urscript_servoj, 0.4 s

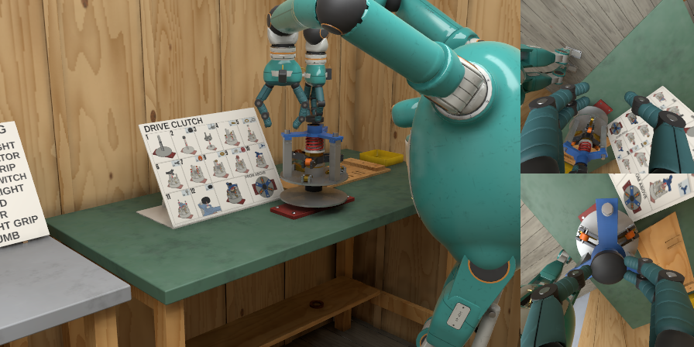R joints 130 49 -111 100 124 -69 115, 440 -89 274, 0 -1 -100, 59 -81 1, 44, tips 0 -30 145, 12 31 146, -12 31 146. L joints 128 78 -105 111 -63 81 71, 408 239 317, 1 0 -100, 95 33 1, 50, tips 0 34 145, 12 -33 147, -12 -33 146. Torso joints 482. Base. Camera -166 1655 604, 39 -88 -26, -91 -41 -1
servoj([2.2675, 0.8620, -1.9369, 1.7385, 2.1558, -1.1997, 2.0112]) # right
rq_move(167) # right
set_thumb([0.000, -0.030, 0.145]) # right
set_index([0.012, 0.031, 0.146]) # right
set_middle([-0.012, 0.031, 0.146]) # right
servoj([2.2274, 1.3553, -1.8366, 1.9431, -1.0930, 1.4142, 1.2374]) # left
rq_move(155) # left
set_thumb([0.000, 0.034, 0.145]) # left
set_index([0.012, -0.033, 0.147]) # left
set_middle([-0.012, -0.033, 0.146]) # left
set_torso([0.482])
set_base([0.000, 0.000, 0.0000])

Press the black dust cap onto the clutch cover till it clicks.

servoj([2.2379, 0.8606, -1.9387, 1.7399, 2.1484, -1.1798, 2.0066]) # right
rq_move(197) # right
set_thumb([0.000, -0.007, 0.137]) # right
set_index([0.012, 0.012, 0.141]) # right
set_middle([-0.012, 0.010, 0.141]) # right
rq_move(154) # left
set_base([0.000, 0.000, -0.0001])
